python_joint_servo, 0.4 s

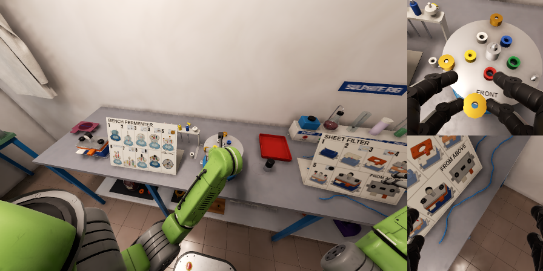R joints 49 -4 78 64 130 128 -131, 425 -614 1118, 33 -47 -82, -82 -57 0, 126, tips 18 -74 147, 18 74 147, -18 74 147, -18 -74 147. L joints -36 -26 73 84 110 120 -98, 515 32 1061, 67 12 -73, 17 -99 0, 40, tips 19 28 147, 18 -28 147, -18 -19 146, -18 20 146. Torso joints 722. Base. Camera 113 12 1572, 69 15 -70, 21 -98 0
right.servo_j([0.848, -0.071, 1.354, 1.111, 2.278, 2.235, -2.290])
right.gripper.move(0.126)
right.move_thumb(0.018, -0.074, 0.147)
right.move_index(0.018, 0.074, 0.147)
right.move_middle(-0.018, 0.074, 0.147)
right.move_ring(-0.018, -0.074, 0.147)
left.servo_j([-0.627, -0.455, 1.282, 1.471, 1.911, 2.100, -1.714])
left.gripper.move(0.040)
left.move_thumb(0.019, 0.028, 0.147)
left.move_index(0.018, -0.028, 0.147)
left.move_middle(-0.018, -0.019, 0.146)
left.move_ring(-0.018, 0.020, 0.146)
torso.move(0.722)
base.move(0.000, 0.000, 0.000)

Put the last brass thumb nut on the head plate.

right.servo_j([0.846, -0.073, 1.355, 1.112, 2.276, 2.236, -2.289])
left.servo_j([-0.624, -0.456, 1.282, 1.472, 1.914, 2.099, -1.715])
left.move_middle(-0.018, -0.003, 0.140)
left.move_ring(-0.018, 0.003, 0.141)
base.move(0.004, -0.044, 0.011)
